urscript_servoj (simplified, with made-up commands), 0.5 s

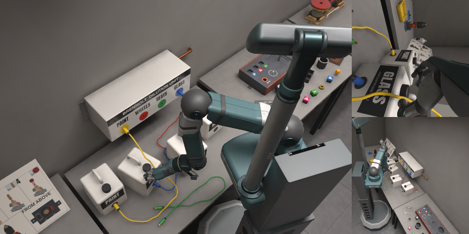R joints -70 63 127 -72 -53, 240 453 175, 64 35 -69, -35 93 14, 40, tips 15 9 114, 15 84 115, 6 44 77. Torso joints 824. Base. Camera -454 564 1469, 58 -18 -79, -30 -95 0
servoj([-1.2283, 1.0967, 2.2178, -1.2626, -0.9322])
rq_move(150)
set_thumb([0.015, 0.009, 0.114])
set_index([0.015, 0.084, 0.115])
set_middle([0.006, 0.044, 0.077])
set_torso([0.824])
set_base([0.000, 0.000, 0.0000])

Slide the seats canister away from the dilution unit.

servoj([-1.2643, 1.0147, 2.3308, -1.2601, -0.8162])
rq_move(153)
set_thumb([0.016, 0.009, 0.114])
set_middle([0.006, 0.044, 0.075])
set_base([0.000, 0.000, -0.0002])
